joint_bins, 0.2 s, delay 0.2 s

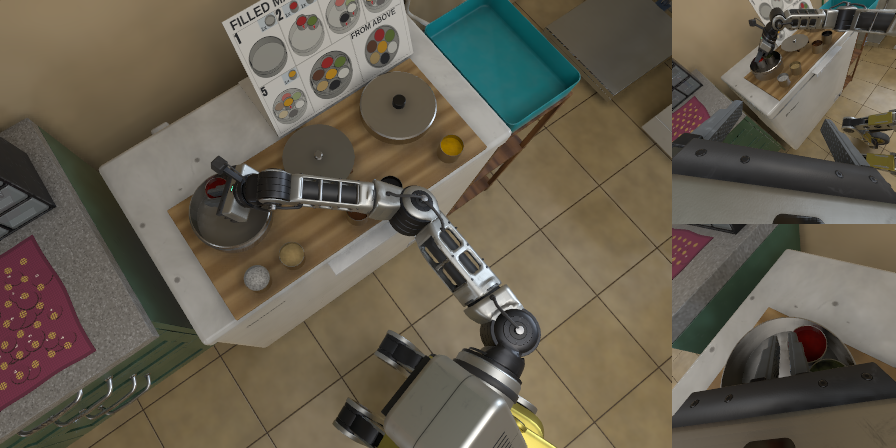R joints 88 25 -68 60 -111 60 14, 714 -141 933, 70 29 -66, 36 -93 -3, 14. L joints 84 69 -22 107 -57 91 -34, 352 246 1137, 43 -74 -52, -88 -20 -43, 110. Torso joints 232. Base. Camera 299 -8 1888, 15 -23 -96, -84 -54 0

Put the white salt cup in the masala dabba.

130 138 124 169 122 137 155 50 131 126 127 126 127 130 129 255 125 128 128 128
